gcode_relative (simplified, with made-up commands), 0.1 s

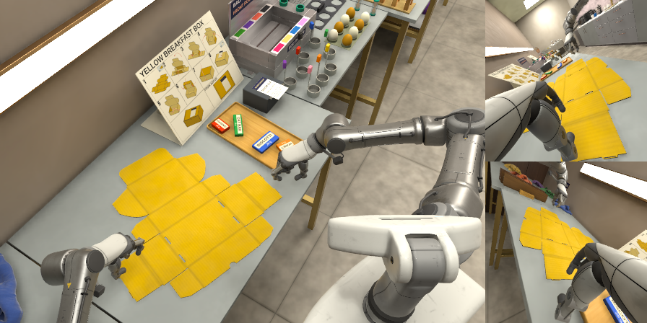R 550 -304 851, 2 14 -99, 52 85 13, 26, tips 14 20 124, 17 78 123, 7 47 79, -11 43 71. L 606 228 866, 0 -18 -98, -27 95 -17, 27, tips 15 -20 123, 17 -80 123, 6 -47 80, -10 -43 71. Base. Camera 10 323 1969, 48 -39 -78, -63 -78 0

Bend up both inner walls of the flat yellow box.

T1 G91 G1 X11.8 Y16.6 Z0.5 A0.3 B-0.5 C4.0 S25.0
T1 M100 (thumb) -0.1 0.6 -1.3
T2 G91 G1 X-0.2 Y-1.0 Z-2.6 A0.1 B-0.3 C-0.6 S27.4
T2 M100 (thumb) 0.1 1.8 -1.2
T2 M100 (index) -1.1 -3.7 0.4
T2 M100 (middle) 0.0 -0.5 1.4
T2 M100 (ring) -1.0 0.0 1.8
